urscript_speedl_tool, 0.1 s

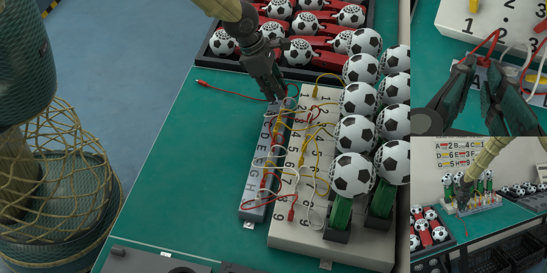R 147 816 928, 41 91 -7, -27 5 -96, 17. Camera 889, -4 73 69, 100 5 0

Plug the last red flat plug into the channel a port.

speedl(in_tool([-0.005, 0.002, 0.023, 0.00, 0.00, 0.00]), a=5)
rq_move(235)
